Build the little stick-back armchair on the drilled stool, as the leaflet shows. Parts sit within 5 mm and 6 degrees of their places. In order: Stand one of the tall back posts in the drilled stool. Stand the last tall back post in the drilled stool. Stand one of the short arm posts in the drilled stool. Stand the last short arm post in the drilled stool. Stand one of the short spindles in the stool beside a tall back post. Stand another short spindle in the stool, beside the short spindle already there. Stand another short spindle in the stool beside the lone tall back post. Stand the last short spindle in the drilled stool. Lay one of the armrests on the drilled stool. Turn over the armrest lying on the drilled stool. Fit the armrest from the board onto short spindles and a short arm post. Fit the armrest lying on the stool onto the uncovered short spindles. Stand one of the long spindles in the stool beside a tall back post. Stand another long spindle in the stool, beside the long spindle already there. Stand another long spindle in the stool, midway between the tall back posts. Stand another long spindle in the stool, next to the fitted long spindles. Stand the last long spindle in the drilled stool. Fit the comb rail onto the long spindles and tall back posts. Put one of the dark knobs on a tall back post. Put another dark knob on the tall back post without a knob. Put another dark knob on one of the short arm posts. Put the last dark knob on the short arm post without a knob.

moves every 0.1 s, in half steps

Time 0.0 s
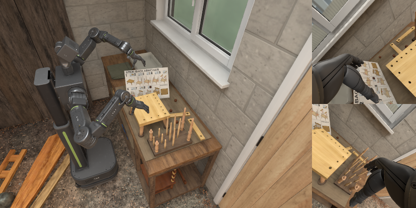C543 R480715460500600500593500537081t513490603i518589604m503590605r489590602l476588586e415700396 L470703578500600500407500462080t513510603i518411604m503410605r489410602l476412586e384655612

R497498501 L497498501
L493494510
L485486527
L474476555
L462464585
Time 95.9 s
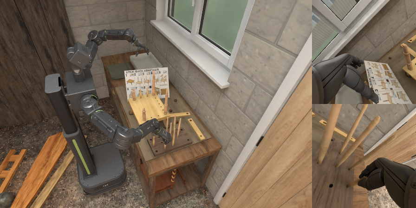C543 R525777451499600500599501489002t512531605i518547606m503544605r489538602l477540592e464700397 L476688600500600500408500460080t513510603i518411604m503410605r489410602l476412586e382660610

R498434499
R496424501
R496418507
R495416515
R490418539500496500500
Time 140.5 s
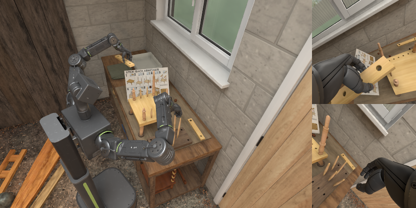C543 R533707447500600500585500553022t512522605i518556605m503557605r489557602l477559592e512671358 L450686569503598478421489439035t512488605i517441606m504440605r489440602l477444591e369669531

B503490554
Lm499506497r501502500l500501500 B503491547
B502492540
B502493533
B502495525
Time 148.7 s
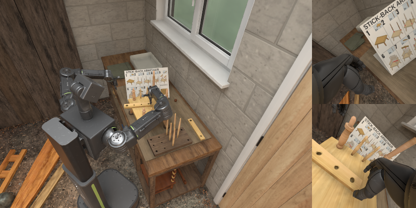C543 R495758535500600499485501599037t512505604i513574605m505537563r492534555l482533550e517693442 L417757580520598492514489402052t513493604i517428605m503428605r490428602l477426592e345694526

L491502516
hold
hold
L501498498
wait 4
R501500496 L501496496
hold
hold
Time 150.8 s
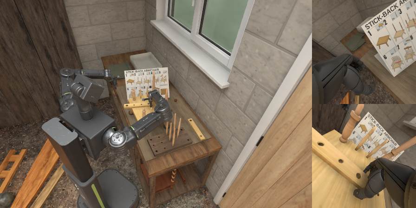C543 R495765535500600500484500599032t513508604i513569605m505537563r492534555l482533550e517698443 L416758582520598493514490401052t513493604i517428605m503428605r490428602l477426592e345695526

R501498496t500504500i500494500
Rt500504500i500495500
Rt500504500i500495500
Rt500504500i500495500
Rt500504500i500495500
Rt500501500i500498500
Rt501506499i501494499m500500498r500500499l500500499
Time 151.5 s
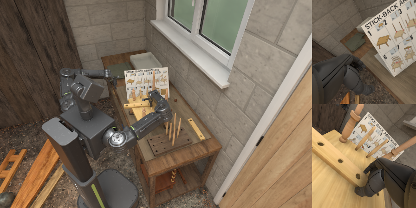C543 R495765535500600500484500599024t513513605i512563605m505536563r492534555l482533550e517698443 L416758582520598493514490401052t513493604i517428605m503428605r490428602l477426592e345695526

R499496496t500509499i501492499m500500497r500500497l501500498
R501480496
R503460497t500510499i501491499m500500497l501500498
R504440499i501490498r500500498l500500498
R505430497m500500497r500500498
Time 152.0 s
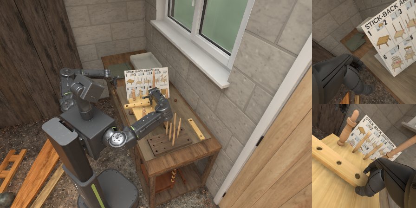C543 R495759535500600500484500599023t513514605i513562605m505537558r492534552l482533547e518696442 L416758582520598493514490401052t513493604i517428605m503428605r490428602l477426592e345695526

R509426499r500500498l500500498e498466493
R511426497
R515426499m500500498r500500498l500501498
R519426500
R523428501
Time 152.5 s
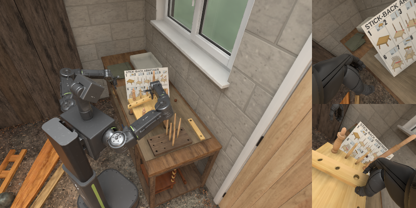C543 R498743535500600500484500599023t512514605i513562605m505537555r492534549l482534544e518689440 L416758582520598493514490401052t513493604i517428605m503428605r490428602l477426592e345695526

R527430500t501510499m500501498r500501498l500501498
R531432502
R535432503
R539436502
R543438503m500500499r499501500
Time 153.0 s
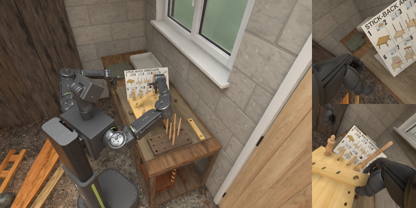C543 R505729536500600500484500599023t512514605i513562605m505538553r492535547l482535543e518686439 L416758582520598493514490401052t513493604i517428605m503428605r490428602l477426592e345695526

R547442504e486486510
R551446506e484492516
R554450507e481494519
R555454505
R544460501
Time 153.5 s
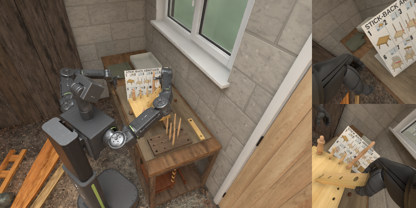C543 R517718538500600500484500599023t512514605i513562605m505537552r491535547l482535543e515684441 L416758582520598493514490401052t513493604i517428605m503428605r490428602l477426592e345695526

R528466498
R513478498
hold
hold
hold
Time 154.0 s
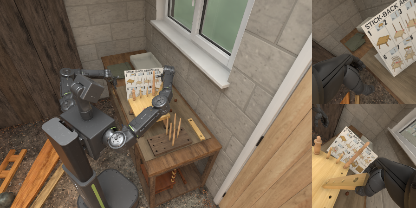C543 R519715539500600500484500599023t512514605i513562605m505537552r491535547l482535543e513684443 L416758582520598493514490401052t513493604i517428605m503428605r490428602l477426592e345695526

R477494493
R453490489
R433488485
R428490483t502510499r500501499
R428494483
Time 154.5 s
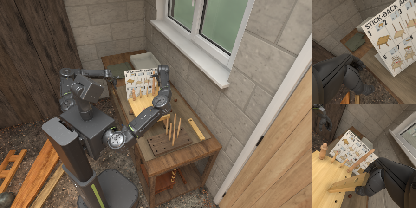C543 R508713537500600500485500599023t513514605i513562605m505537552r491536547l482535543e514681440 L416757582520598493514490401052t513493604i517428605m503428605r490428602l477426592e345695526

R427498485
R427502485e494478494
R427504485
R428506483
R428512483
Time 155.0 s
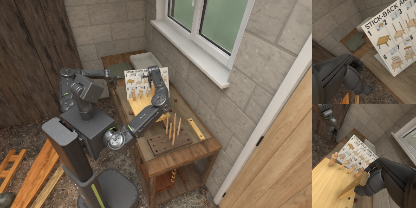C543 R494714535500600501484499599023t513514605i513562605m505537552r491536547l482535542e514676438 L416758582520598493514490401052t513493604i517428605m503428605r490428602l477426592e345695526

R430516484
R431522486
R433524487
R433528485
R435532486e482488511
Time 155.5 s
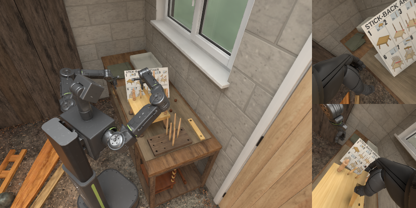C543 R478719532500600501484500599023t514514605i513562605m505537552r491536547l482535542e511673439 L416758582520598493514490401052t513493604i517428605m503428605r490428602l477426592e345695526

R437536486
R439540487
R441540487
R444544486t499510498i500492499
R447548487
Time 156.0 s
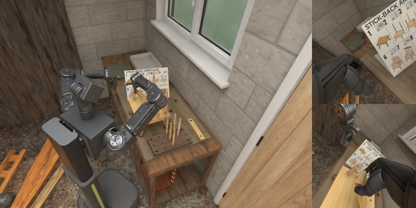C543 R465728530500600500484500599023t513514605i512562605m505537552r491536547l482535542e507672442 L416758582520598493514490401052t513493604i517428605m503428605r490428602l477426592e345695526

R449552488
R453554489
R457556490i502490498e477508526
R459558491
R463562490
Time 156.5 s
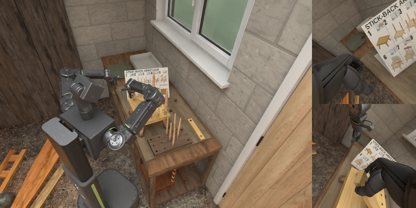C543 R456738529500600500484500599023t513514604i513562605m505537552r491536547l482535542e503673447 L416758582520598493514490401052t513493604i517428605m503428605r490428602l477426592e345695526

R467564492
R471562491
R477558493
R481552494e500544521
R485544495e503544518
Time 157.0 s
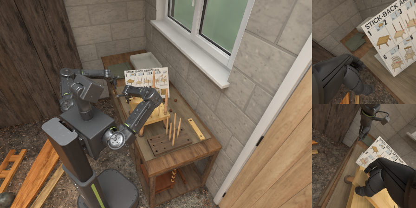C543 R450753528500600500484500599023t512514604i513562605m505537552r491536547l482535542e500678452 L416758582520598493514490401052t513493604i517428605m503428605r490428602l477426592e345695526

R489540494
R493538496
R493538496
R493538496
R495534496
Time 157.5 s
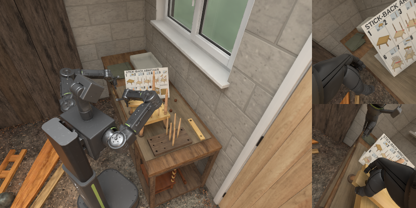C543 R448761527500600500484500599023t512514604i513562605m505537552r491536547l482535542e501685455 L416758582520598493514490401052t513493604i517428605m503428605r490428602l477426592e345695526

R495532496e501532509
R497522497e504530506
Re508528502
hold
R501500496
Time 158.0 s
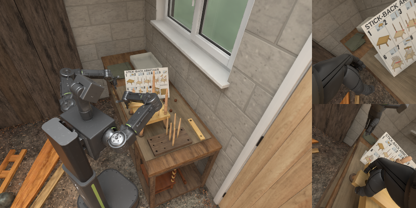C543 R447765527500600500484500599023t512514604i513562605m505537552r491536547l482535542e501691456 L416758582520598493514490401052t513493604i517428605m503428605r490428602l477426592e345695526

Rt502510499
hold
hold
Rt500505499i500496499
Rt499500500i500501500
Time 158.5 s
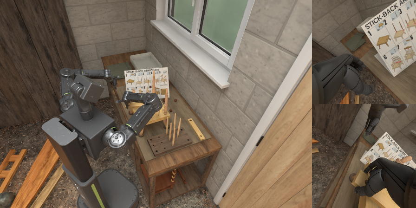C543 R448765527500600500484500599024t513514604i513562605m505537552r491536547l482535542e502691456 L416758582520598493514490401052t513493604i517428605m503428605r490428602l477426592e345695526

Rt499499500
Rt500498500i500501500
Rt500498500i500502500
Rt500497500i500503500
Rt500495500i500507500m500499504r500499503l500499503
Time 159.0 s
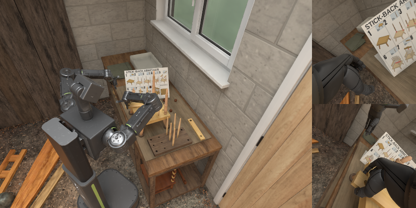C543 R448765527500600500484500599029t512510605i513566605m505537553r491536547l482535543e502691456 L416758582520598493514490401052t513493604i517428605m503428605r490428602l477426592e345695526

Rm500499506
Rm500499507r500498506l500498505
Rm500500505l500500503
R499492496t500498500i500503500m500500504r500500503l500500503
R499480496r500500502
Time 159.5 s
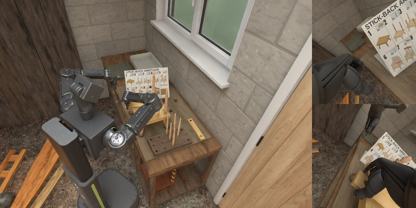C543 R447764527500600500484500599035t512506605i513572605m505536561r491534553l481534548e502691456 L416758582520598493514490401052t513493604i517428605m503428605r490428602l477426592e345695526

R501466496r500500502
R501456498l501500501
R499456497
R499468497r500500501
R501482496l500499501
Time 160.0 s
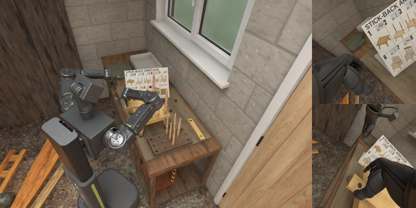C543 R447757527500600500484500599037t512505605i513574605m505536562r492534555l482534549e502687454 L416758582520598493514490401052t513493604i517428605m503428605r490428602l477426592e345695526

R501490496
hold
hold
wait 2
Rt500498500i500502500m500500504r500500501
Rt500493501i502508501m499502518r500497509l501499503
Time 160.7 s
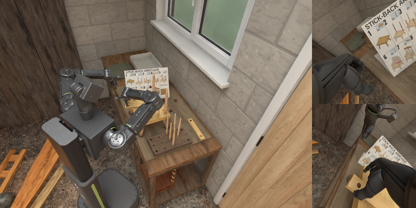C543 R448756527500600500484500599037t512505605i513574605m505536563r492534556l482533550e502686454 L416758582520598493514490401052t513493604i517428605m503428605r490428602l477426592e345695526

Rt500488499i504511500m499519535r499510534l501500521
Rt500487499i505512499m499547538r497533545l498520539
Ri502508498m499545524r498555534l492549534
Ri501504499m499535507r499542514l492553514
Rm500516500r500527500l496535497
